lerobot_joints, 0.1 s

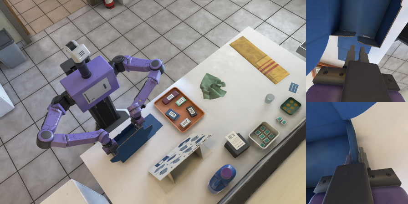R joints 116 43 47 122 -103 -63 104, 504 -159 25, 49 1 -87, 5 -100 1, 14. L joints 104 37 80 109 -54 -98 18, 464 88 112, 8 -3 -100, -99 -11 -7, 15. Torso joints 736. Base. Camera 1125 -176 1637, -42 26 -87, 64 77 -8
{"right_j1.pos": 115.9, "right_j2.pos": 42.8, "right_j3.pos": 47.3, "right_j4.pos": 122.2, "right_j5.pos": -103.0, "right_j6.pos": -63.3, "right_j7.pos": 104.1, "right_grip.pos": 15, "left_j1.pos": 103.7, "left_j2.pos": 37.1, "left_j3.pos": 79.7, "left_j4.pos": 109.3, "left_j5.pos": -53.8, "left_j6.pos": -98.4, "left_j7.pos": 17.7, "left_grip.pos": 16, "t1.pos": 735.6, "forward.pos": 0.0, "left.pos": 0.0, "turn_left.pos": 0.0}

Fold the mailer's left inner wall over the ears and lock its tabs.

{"right_j1.pos": 114.0, "right_j2.pos": 43.3, "right_j3.pos": 47.7, "right_j4.pos": 122.0, "right_j5.pos": -106.0, "right_j6.pos": -63.6, "right_j7.pos": 105.4, "right_grip.pos": 13, "left_j1.pos": 106.8, "left_j2.pos": 45.2, "left_j3.pos": 76.8, "left_j4.pos": 117.5, "left_j5.pos": -59.5, "left_j6.pos": -93.8, "left_j7.pos": 35.8, "left_grip.pos": 16, "t1.pos": 735.8, "forward.pos": 0.1, "left.pos": 0.0, "turn_left.pos": 0.0}
